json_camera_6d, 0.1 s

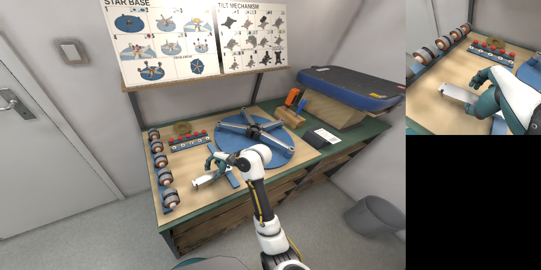R 37 162 614, -43 80 42, -49 -60 63, 38, tips 15 20 124, 23 73 126, 7 74 125, -10 40 66, -22 39 59. Base. Head -13 35. Camera 608, 3 -74 -67
{"arm": {"position": [0.037, 0.162, 0.614], "rotation": [-0.758, -0.063, -0.649, -0.491, -0.601, 0.631], "gripper": 0.038, "thumb": [0.015, 0.020, 0.124], "index": [0.023, 0.073, 0.126], "middle": [0.007, 0.074, 0.125], "ring": [-0.010, 0.040, 0.066], "little": [-0.022, 0.039, 0.059]}, "base": [0.000, 0.000, 0.000], "head": [-0.222, 0.614]}

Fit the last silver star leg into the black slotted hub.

{"arm": {"position": [0.036, 0.174, 0.623], "rotation": [-0.758, -0.062, -0.649, -0.491, -0.600, 0.631], "gripper": 0.038, "thumb": [0.015, 0.020, 0.124], "index": [0.023, 0.073, 0.126], "middle": [0.007, 0.074, 0.125], "ring": [-0.010, 0.040, 0.066], "little": [-0.021, 0.040, 0.059]}, "base": [0.000, 0.000, 0.000], "head": [-0.222, 0.614]}
